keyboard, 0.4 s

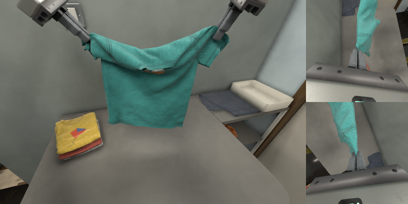R 183 52 402, -26 92 31, 0 -32 95, 3. L -191 56 399, 56 79 26, 0 32 -95, 3. Base. Head 0 35. Camera 1308, 0 58 81, 100 0 0

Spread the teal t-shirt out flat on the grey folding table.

R> f34 w53 i6 x3 L> a1 f39 w54 i6 j1 x2
